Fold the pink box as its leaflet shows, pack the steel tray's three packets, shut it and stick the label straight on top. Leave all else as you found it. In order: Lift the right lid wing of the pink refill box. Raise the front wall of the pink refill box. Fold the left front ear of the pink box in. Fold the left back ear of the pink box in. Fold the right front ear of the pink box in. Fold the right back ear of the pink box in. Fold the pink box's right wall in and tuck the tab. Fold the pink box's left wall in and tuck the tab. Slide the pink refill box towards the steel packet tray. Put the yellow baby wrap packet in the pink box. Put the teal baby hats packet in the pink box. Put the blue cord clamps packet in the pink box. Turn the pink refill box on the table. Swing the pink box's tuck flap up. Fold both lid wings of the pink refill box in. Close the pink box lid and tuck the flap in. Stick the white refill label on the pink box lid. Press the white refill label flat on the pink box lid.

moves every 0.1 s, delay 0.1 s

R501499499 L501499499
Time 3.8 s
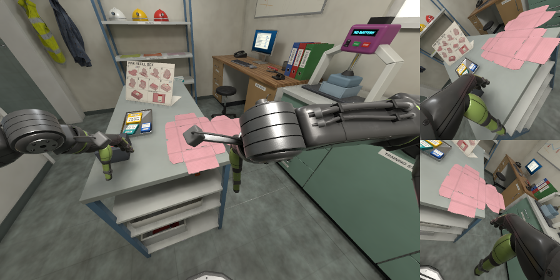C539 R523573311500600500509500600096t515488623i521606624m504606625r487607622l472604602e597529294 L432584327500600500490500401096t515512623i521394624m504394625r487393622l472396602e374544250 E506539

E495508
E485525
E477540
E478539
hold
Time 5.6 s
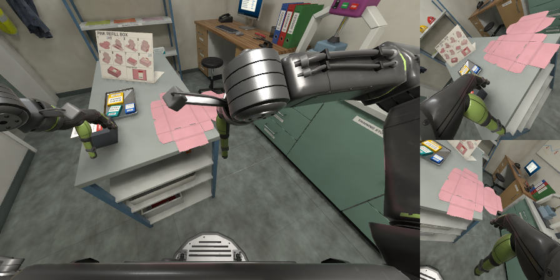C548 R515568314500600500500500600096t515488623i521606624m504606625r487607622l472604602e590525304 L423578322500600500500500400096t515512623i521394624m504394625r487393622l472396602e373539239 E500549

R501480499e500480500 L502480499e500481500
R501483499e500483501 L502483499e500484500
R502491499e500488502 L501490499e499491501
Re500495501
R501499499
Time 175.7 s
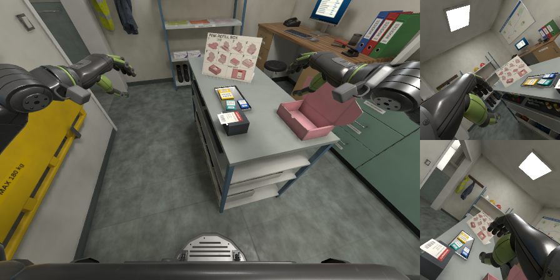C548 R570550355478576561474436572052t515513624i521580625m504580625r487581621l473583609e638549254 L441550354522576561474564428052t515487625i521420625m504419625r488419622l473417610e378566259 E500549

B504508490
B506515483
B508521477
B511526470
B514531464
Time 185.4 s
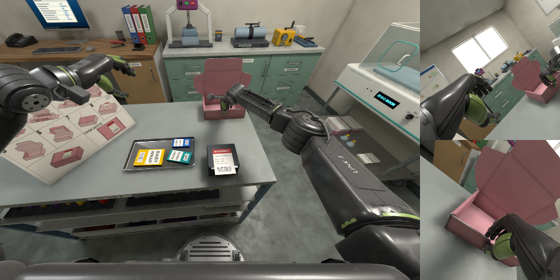C549 R525619407499599512490488599014t515532625i521561625m504563625r488561622l472563609e568565312 L441550354522576561474564428052t515487625i521420625m504419625r488419622l473417610e378566259 E500549

R501499496t500506500i500495500m500496500r500495500l500495500
R501499492t500506500i500495500m500495500r500495500l500495500
R501499485500501500500t500506500i500494500m500495500r500495500l500495500
R501499475t500505499i500498499m500495500r500495500l500496500
R500499468500501500500t500502499i500500499m500495500r500500499l500497500
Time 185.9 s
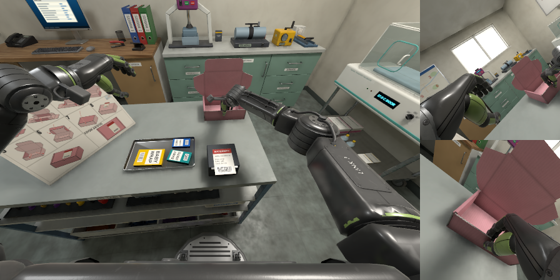C549 R525619403499599512491488599001t515539625i521555626m504556625r487554622l472555609e572565311 L441550354522576561474564428052t515487625i521420625m504419625r488419622l473417610e378566259 E500549

R500499465t500503499i500498499m500498500r500499500l500497500
R500499465500501500500t501514495i499490497m500498498r500498499l500496500
R500499464t502526489i498483494m500496497l500497500
R500499464499501500500t504534483i498480492m500493496r501496498l501498499e519501493
R500499465t504532483i499480491l501498499e516500494
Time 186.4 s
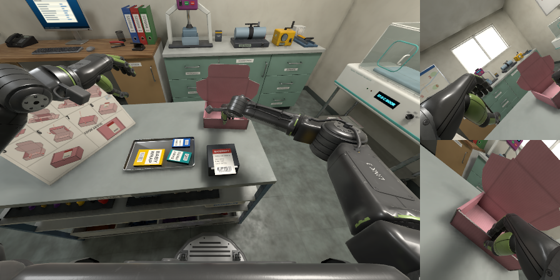C548 R524619384499599513492487599000t515542624i520555626m504554625r487552621l472551610e587567307 L441550354522576561474564428052t515487625i521420625m504419625r488419622l473417610e378566259 E500549

R499499465500501500500t503531484i499478490e514501494
R499499465500501500500m501493496e513501494
R500499470
R501499478
R500499486
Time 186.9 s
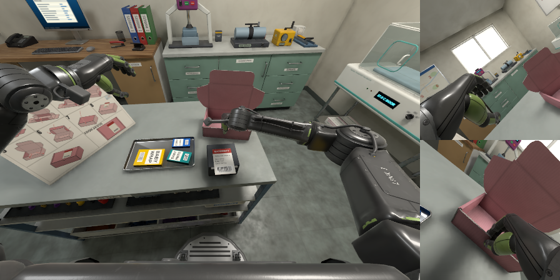C548 R524619368499599513494487599000t516542624i522555626m505553624r488551621l473550609e595567304 L441550354522576561474564428052t515487625i521420625m504419625r488419622l473417610e378566259 E500549

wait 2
R501499499
hold
Rt501516494i498488496m500497499r500499500
Rt500499500i500499500m500499500r500499500 L501499498
R501498499t500498500i500502500m500502500r500502500l499502500 L501505497498499500500t500512500i500488500m500489500r500489500l500489498
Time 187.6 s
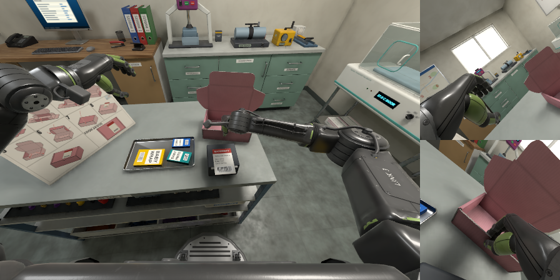C548 R523619365499599512494488599000t516542625i521555627m505553625r488551621l473549609e596567303 L441550354522576561474564428052t515487625i521420625m504419625r488419622l473417610e378566259 E500549

R501497499t500496500i501505500m500504500r500504500l500503500 L501514495495497501500t501520500i500477500m500478500r500481500l499480494
R501490499t500501499i500501499m500501499r500502500l500502500 L502526493491495502500t501519500i500482500m500479500r500479500
R501478499t500499500i500502500m500502500r500503500l500503500 L502537490487493502500t500513498l500491496
R504467498501500500500t499489499i500510499m500512500r500511500l499515500 L503544488484492503500t500506499i500497499
R508459496502499500500t499477500i500520500m500519501r500523501l500522501e509479499 L502546488483491503500i500496499
